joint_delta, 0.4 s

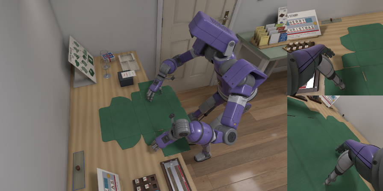R joints 51 40 -33 124 36 -80 21, 463 -128 833, -2 -1 -100, 89 46 -2, 96, tips 15 -12 123, 21 106 124, 4 106 125, -13 107 122. L joints 61 37 -7 95 49 -93 35, 559 277 892, -17 -42 -89, -94 -21 28, 96, tips 15 12 123, 21 -106 124, 5 -106 125, -13 -107 122. Torso joints 395. Base. Camera 781 787 1820, -17 -68 -71, -97 26 -2

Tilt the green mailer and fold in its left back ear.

R519454427502488518458500t500500500i500499500m500500500r500500500 L564465541378544479565500t500500500 B500500500
